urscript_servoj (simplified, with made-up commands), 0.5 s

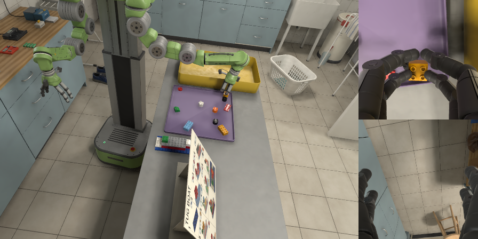R joints -5 -37 95 59 109 160 24, 426 -166 108, 0 0 -100, 0 100 0, 126, tips 18 -74 147, 18 74 147, -18 74 147, -18 -74 147. L joints 96 41 32 26 53 -141 -45, 12 741 69, -1 -18 -98, -100 4 0, 1, tips 18 10 144, 18 -6 142, -18 -17 146, -18 17 146. Torso joints 739. Base. Camera 1300 673 1044, -69 -11 -71, -24 97 8
right: servoj([-0.0840, -0.6514, 1.6620, 1.0315, 1.9090, 2.7932, 0.4224])
right: rq_move(0)
right: set_thumb([0.018, -0.074, 0.147])
right: set_index([0.018, 0.074, 0.147])
right: set_middle([-0.018, 0.074, 0.147])
right: set_ring([-0.018, -0.074, 0.147])
left: servoj([1.6816, 0.7175, 0.5648, 0.4521, 0.9182, -2.4565, -0.7828])
left: rq_move(254)
left: set_thumb([0.018, 0.010, 0.144])
left: set_index([0.018, -0.006, 0.142])
left: set_middle([-0.018, -0.017, 0.146])
left: set_ring([-0.018, 0.017, 0.146])
set_torso([0.739])
set_base([0.000, 0.000, 0.0000])

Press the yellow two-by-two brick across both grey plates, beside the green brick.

left: servoj([1.5027, 0.3757, 1.0624, 0.3511, 1.0881, -2.6046, -0.4271])
left: rq_move(255)
left: set_middle([-0.018, -0.007, 0.143])
left: set_ring([-0.018, 0.007, 0.142])
set_base([0.000, 0.000, 0.0002])
